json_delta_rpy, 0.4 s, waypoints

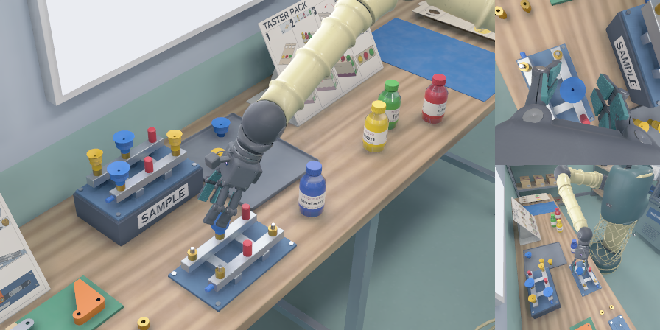R 820 285 936, 38 26 -89, 58 -81 0, 64. Camera 267 1372 1996, 32 -72 -61, -92 -40 0

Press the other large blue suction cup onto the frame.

{"arm": {"position": {"x": 31.2, "y": -65.6, "z": 43.0}, "rotation": {"roll": 0.0, "pitch": -0.2, "yaw": -3.2}, "grip": 0.61}}
